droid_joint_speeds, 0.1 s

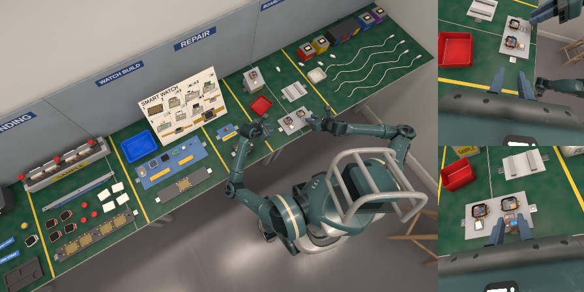R joints 57 61 -70 131 -147 69 63, 475 -200 912, 69 12 -71, 17 -99 0, 28. L joints 41 23 -27 102 -106 88 -33, 486 50 954, 12 -72 -68, -99 -17 0, 28. Torso joints 364. Base. Camera 72 469 2159, 33 -10 -94, -35 -94 -2

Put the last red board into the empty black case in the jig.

[0.07, -0.19, 0.03, -0.29, 0.08, -0.03, -0.14, 0.77, 0.00, 0.00, 0.00, 0.00, 0.00, 0.00, 0.00, 0.75, 0.000, 0.000, 0.000, 0.00]
